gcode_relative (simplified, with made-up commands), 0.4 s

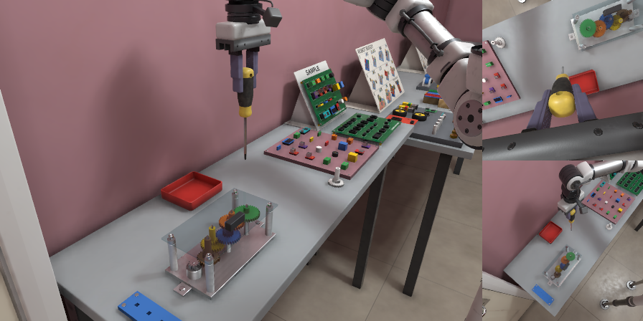R 612 258 1083, -2 -1 -100, -24 97 -1, 31. Base. Camera 12 692 1275, 73 -52 -44, -58 -82 1

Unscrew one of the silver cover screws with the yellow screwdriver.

G91 G1 X-43.0 Y45.5 Z-3.2 A0.1 B-0.2 C-44.8 S21.6
